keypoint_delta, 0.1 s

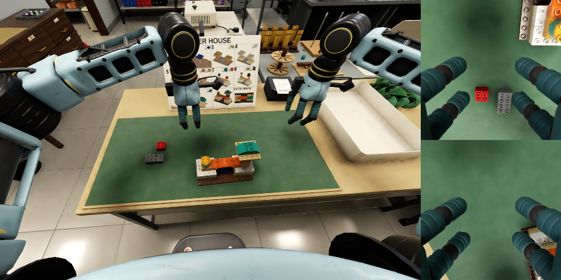R 271 355 358, -1 100 0, -13 0 -99, 42, tips 19 -29 131, 19 29 131, -19 29 131, -19 -28 131. L -59 348 335, 1 100 1, 11 1 -99, 42, tips 18 29 131, 19 -29 131, -19 -29 131, -19 29 131. Base. Head -4 54. Camera 536, 0 81 59, 100 0 0

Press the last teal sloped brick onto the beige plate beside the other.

R500500500499500496500500505t500500500i500500500r500500500 L449505535496499502497500493t500500500i500501500m500500500r500499500 B500500500
